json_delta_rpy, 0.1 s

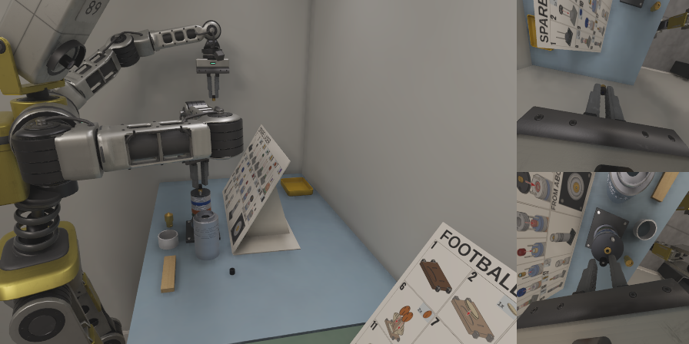R 395 18 1015, 0 0 -100, -96 -26 0, 23. L 549 262 1233, 0 0 -100, -94 33 0, 10. Base. Camera 87 -863 1397, 47 81 -35, 87 -50 1

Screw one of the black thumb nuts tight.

{"right": {"position": {"x": 0.8, "y": 0.5, "z": -0.2}, "rotation": {"roll": 0.0, "pitch": 0.0, "yaw": 12.7}, "grip": 0.25}, "left": {"grip": 0.00}}
